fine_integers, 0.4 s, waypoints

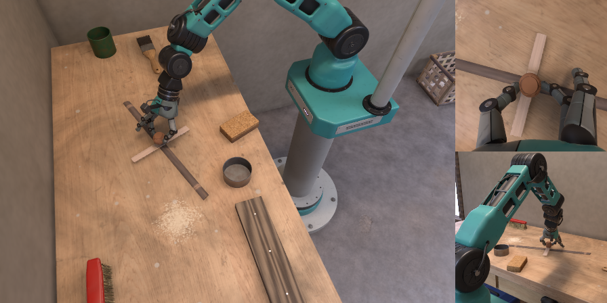R 630 89 39, 40 32 -86, 63 -78 0, 27, tips 0 -23 122, 19 65 122, 0 19 123, -19 74 118. Camera 621 724 811, -17 -55 -82, -95 31 0
63011,8884,3852,-27107,-9530,-7428,2743,0,-2299,12172,1935,6549,12203,0,1924,12262,-1935,7407,11810

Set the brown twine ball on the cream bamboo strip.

62822,9072,3051,-27111,-9526,-7424,1288,0,-1736,11972,1935,6540,12210,0,978,11983,-1935,7571,11699
